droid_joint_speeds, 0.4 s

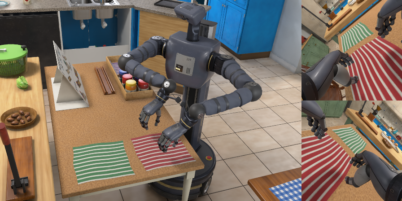R joints 90 3 -94 88 52 -96 108, 561 63 73, 6 2 -100, 92 -38 5, 46, tips 15 16 124, 21 77 125, 4 77 125, -12 77 122, -28 80 109. L joints 95 48 -101 83 100 -43 -4, 645 213 72, 0 -7 -100, -80 60 -4, 46, tips 15 -17 124, 21 -77 125, 4 -77 126, -13 -78 122, -28 -79 109. Torso joints 584. Base. Camera 1704 746 1035, -73 -44 -52, -55 84 5

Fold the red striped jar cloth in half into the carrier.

[-0.10, -0.25, -0.04, -0.25, -0.04, -0.13, 0.23, 0.52, 0.000, 0.000, 0.000, 0.000, 0.000, 0.000, 0.000, 0.000, 0.000, 0.000, 0.000, 0.000, 0.000, 0.000, 0.000, -0.17, -0.08, 0.11, -0.37, 0.43, -0.06, -0.80, 0.52, 0.000, 0.000, 0.000, 0.000, 0.000, 0.000, 0.000, 0.000, 0.000, 0.000, 0.000, 0.000, 0.000, 0.000, 0.000, 0.003, 0.000, 0.000, 0.000]
